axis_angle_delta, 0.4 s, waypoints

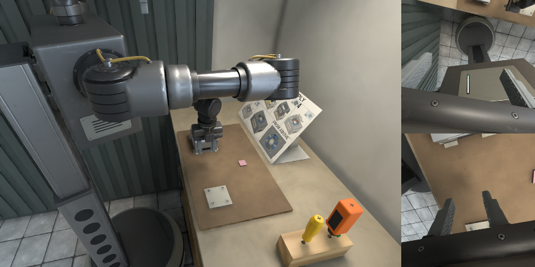R 370 -164 108, 0 0 -100, 94 -34 0, 45. L 270 59 593, 0 0 -100, -35 -94 0, 110. Base. Camera 1 -700 703, 42 66 -62, 85 -53 1

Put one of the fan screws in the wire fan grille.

right position: -4.4 -8.2 -1.0; rotation: -0.56 0.79 -0.25 0.1; gripper: 2.6
left position: 0.0 0.0 0.0
base: 0.0 0.0 0.0
